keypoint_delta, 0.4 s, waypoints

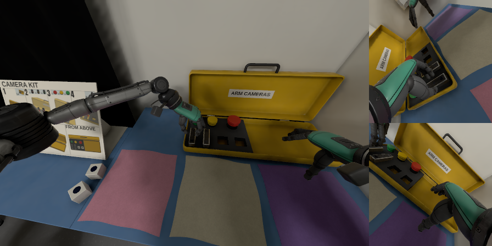R 331 339 204, -2 98 21, -2 -21 98, 96, tips 15 -12 123, 21 106 124, 4 106 125, -13 107 122, -28 104 102. L 16 376 345, 3 100 0, -99 3 14, 29, tips 15 -25 125, 24 -69 126, 6 -69 126, -10 -40 66, -21 -40 59. Base. Head 8 30. Camera 1207, -2 69 73, 100 3 0

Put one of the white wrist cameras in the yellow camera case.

R500500500t500500500i500500500r500500500 L436469461469500507530499491t500516500i500484500m500484500r500500499l500501501 B500500500 E500500
